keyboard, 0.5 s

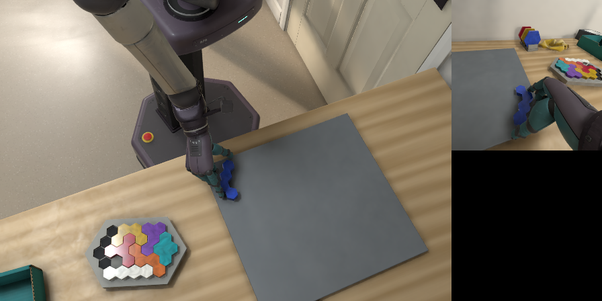R 1 1020 392, 50 86 -11, -22 0 -97, 65, tips 15 -9 124, 15 98 126, 6 43 74, -10 40 66, -21 39 60. Base. Camera 1049, 0 91 41, 100 0 0

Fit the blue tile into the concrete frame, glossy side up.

> f1 x10 thumb 0 8 0 index 0 -5 2
